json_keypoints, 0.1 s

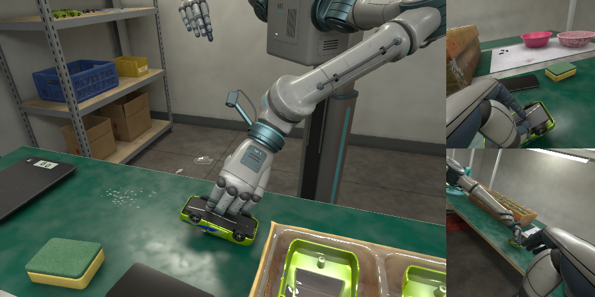R 436 74 281, -16 37 -92, 40 87 28, 93, tips 15 -10 122, 21 103 119, 4 105 123, -13 105 119, -28 101 98. L 611 504 56, 39 -32 -86, -64 -77 -1, 0, tips 16 -34 119, 17 -57 121, 6 -36 85, -8 -31 77, -18 -32 69. Camera 751 894 392, -34 -81 -48, -91 40 -3
{"right": {"points": [454.9, 29.9, 391.4, 413.3, 24.6, 265.6, 458.4, 123.3, 297.4], "thumb": [14.8, -9.7, 122.0], "index": [21.3, 103.4, 119.1], "middle": [3.9, 105.1, 122.9], "ring": [-12.6, 105.4, 119.5], "little": [-28.4, 101.5, 98.4]}, "left": {"points": [564.4, 542.4, 160.1, 604.8, 496.6, 56.3, 617.7, 512.0, 56.5], "thumb": [16.0, -34.5, 119.4], "index": [16.7, -56.7, 120.8], "middle": [6.4, -35.9, 85.5], "ring": [-8.2, -30.8, 76.8], "little": [-17.8, -32.2, 69.0]}}

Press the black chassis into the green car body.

{"right": {"points": [454.9, 29.6, 391.3, 413.3, 24.3, 265.5, 458.4, 123.1, 297.3]}, "left": {"points": [564.3, 542.6, 155.7, 602.4, 494.2, 51.8, 619.9, 514.9, 52.1], "thumb": [14.6, -28.9, 122.2], "index": [15.2, -65.9, 122.6], "middle": [6.3, -36.1, 86.1], "ring": [-8.2, -31.2, 78.1], "little": [-17.3, -32.4, 69.5]}}
